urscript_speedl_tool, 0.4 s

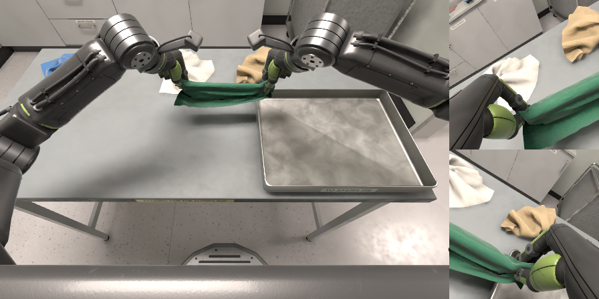R 109 397 441, -17 99 0, 0 0 100, 0, tips 15 37 125, 25 48 125, 6 50 125, -10 43 56, -22 42 51. L -108 399 440, 18 98 0, 0 0 -100, 0, tips 7 -55 118, 25 -48 125, 6 -67 123, -10 -43 56, -22 -42 51. Base. Head 0 58. Camera 1327, 0 85 53, 100 0 0

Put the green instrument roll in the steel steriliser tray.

speedl(in_tool([0.000, 0.000, 0.000, 0.00, 0.00, 0.00]), a=5) # right
rq_move(255) # right
set_thumb([0.000, 0.000, 0.000]) # right
set_index([0.000, 0.000, 0.000]) # right
set_middle([0.000, 0.000, 0.000]) # right
set_ring([0.000, 0.000, 0.000]) # right
set_little([0.000, 0.000, 0.000]) # right
speedl(in_tool([0.000, 0.000, 0.000, 0.00, 0.00, 0.00]), a=5) # left
rq_move(255) # left
set_thumb([0.000, 0.000, 0.000]) # left
set_index([0.000, 0.000, 0.000]) # left
set_middle([0.000, 0.000, 0.000]) # left
set_ring([0.000, 0.000, 0.000]) # left
set_little([0.000, 0.000, 0.000]) # left
set_base([-0.001, -0.021, 0.001])
set_head([0.00, 0.00])
